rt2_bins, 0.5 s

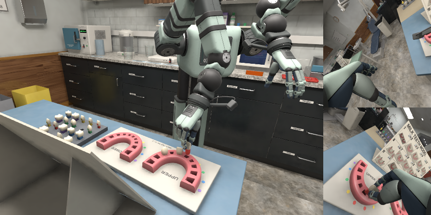R 490 -235 78, 1 0 -100, 53 -85 1, 3, tips 13 29 104, 13 51 105, 5 37 53, -9 35 47. L 472 47 230, 0 0 -100, -100 0 0, 81, tips 13 10 103, 18 -89 104, 3 -89 105, -11 -90 102. Base. Camera 933 -408 395, -90 19 -39, 20 98 2

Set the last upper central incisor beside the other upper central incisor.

0 128 127 127 128 128 128 255 128 128 128 128 128 128 128 128 128 128 128 128 128 128 128 128 128 128 0 128 128 128 128 128 128 128 128 128 128 128 128 128 128 128
